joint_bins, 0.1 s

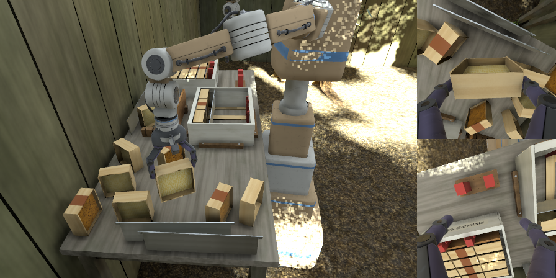R joints 106 47 -116 118 -73 3 78, 339 -312 236, 0 0 -100, 16 99 0, 111, tips 0 -64 146, 0 64 146. L joints 102 62 -123 60 -72 16 -57, 372 597 213, 1 1 -100, 83 56 1, 102, tips 0 61 146, 0 -58 147. Torso joints 638. Base. Camera 130 1135 728, 20 -79 -58, -98 -21 -4

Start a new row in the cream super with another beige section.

128 128 128 128 128 128 128 225 128 128 128 128 128 128 134 132 136 150 118 119 152 177 128 128 128 128 128 128 128 128 128 128
